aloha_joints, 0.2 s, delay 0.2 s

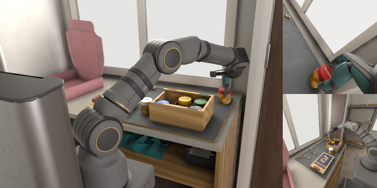R joints 27 48 -5 61 53 48 -76, 635 -210 69, 17 6 -98, 94 30 18, 38, tips 13 5 104, 12 74 105, 5 36 62. Torso joints 472. Base. Camera -398 -376 500, 81 43 -40, 45 -89 -6
[0.480, 0.833, -0.094, 1.072, 0.928, 0.844, -1.333, 0.47, 0.013, 0.005, 0.104, 0.012, 0.074, 0.105, 0.005, 0.036, 0.062, 0.472, 0.000, 0.000, 0.000]

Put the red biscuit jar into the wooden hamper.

[0.482, 0.838, -0.089, 1.077, 0.932, 0.836, -1.343, 0.48, 0.013, 0.004, 0.104, 0.012, 0.074, 0.105, 0.005, 0.036, 0.062, 0.472, 0.000, 0.000, 0.000]
